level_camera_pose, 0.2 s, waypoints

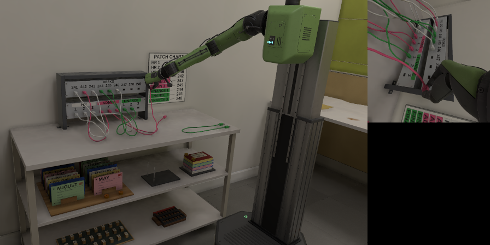R -173 375 1871, -9 65 76, -100 -3 -9, 4, tips 17 32 124, 16 56 127, 7 45 62, -10 43 56. Base. Camera 1352, 2 30 95, 100 -7 0
R457594718491565576400497491004t500500500i500500500m500500500r500500500 B500500500

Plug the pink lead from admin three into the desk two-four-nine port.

R456594717489565575401497489000t503536483i508463479
